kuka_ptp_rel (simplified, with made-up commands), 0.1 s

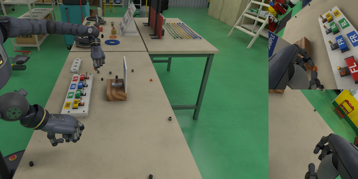R joints 95 107 -99 126 82 -47 6, 399 -419 124, 6 1 -100, 96 26 6, 15, tips 17 26 106, 17 68 108, 7 44 74, -10 40 66, -21 39 59. L joints 72 50 -74 91 109 -65 -53, 535 170 86, 1 -5 -100, -7 100 -5, 5, tips 18 -33 106, 18 -60 109, 6 -45 63, -10 -42 56, -22 -41 51. Torso joints 654. Base. Camera 475 -925 621, 22 82 -52, 97 -24 3

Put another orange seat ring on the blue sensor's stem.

R: GRIP(14.3)
L: PTP_REL {A1 -0.49, A2 -0.77, A3 -0.29, A4 2.67, A5 -1.07, A6 0.79, A7 2.04}
L: GRIP(0.0)
